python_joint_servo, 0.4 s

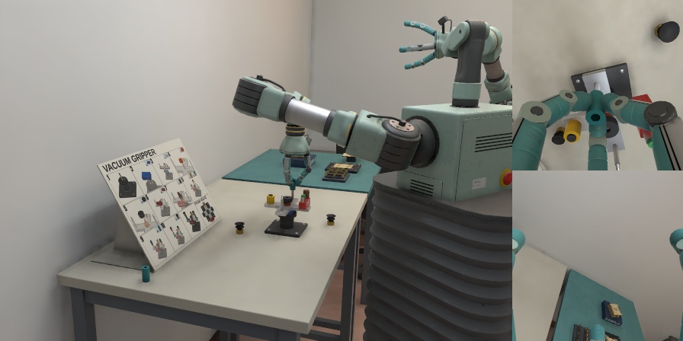R joints 90 59 -19 129 -124 90 -85, 424 -218 561, 82 57 -7, 58 -81 12, 142, tips 0 -82 147, 71 41 147, -71 41 147. L joints 111 40 -111 110 -106 94 -88, 466 199 142, 0 1 -100, -57 -82 -1, 12, tips 0 13 146, 13 -8 146, -12 -7 147. Torso joints 358. Base. Camera -740 1062 538, 83 -50 -24, -51 -86 1
right.servo_j([1.563, 1.022, -0.331, 2.260, -2.162, 1.578, -1.475])
right.gripper.move(0.142)
right.move_thumb(0.000, -0.082, 0.147)
right.move_index(0.071, 0.041, 0.147)
right.move_middle(-0.071, 0.041, 0.147)
left.servo_j([1.942, 0.707, -1.937, 1.916, -1.844, 1.648, -1.534])
left.gripper.move(0.012)
left.move_thumb(0.000, 0.013, 0.146)
left.move_index(0.013, -0.008, 0.146)
left.move_middle(-0.012, -0.007, 0.147)
torso.move(0.358)
base.move(0.000, 0.000, 0.000)

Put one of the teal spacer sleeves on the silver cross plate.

left.servo_j([1.912, 0.709, -1.944, 1.925, -1.866, 1.621, -1.513])
left.gripper.move(0.000)
left.move_thumb(0.000, 0.002, 0.141)
left.move_index(-0.001, 0.000, 0.138)
left.move_middle(0.003, 0.000, 0.139)
